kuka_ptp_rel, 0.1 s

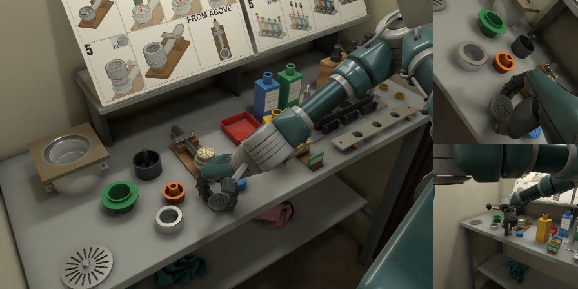R joints 92 54 -122 122 -148 53 -94, 488 -136 16, 0 1 -100, 99 14 0, 46, tips 15 15 125, 24 76 126, 6 75 126, -10 43 56, -22 42 51. Torso joints 709. Camera 84 276 680, 53 -54 -66, -73 -68 -3

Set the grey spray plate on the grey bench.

PTP_REL {A1 -0.03, A2 0.06, A3 0.10, A4 0.08, A5 0.08, A6 0.32, A7 0.34}
GRIP(48.0)
SET_thumb({thumb_x -0.1, thumb_y -0.9, thumb_z 0.1})
SET_index({index_x 0.0, index_y 1.4, index_z 0.5})
SET_middle({middle_x 0.0, middle_y 1.6, middle_z 0.2})
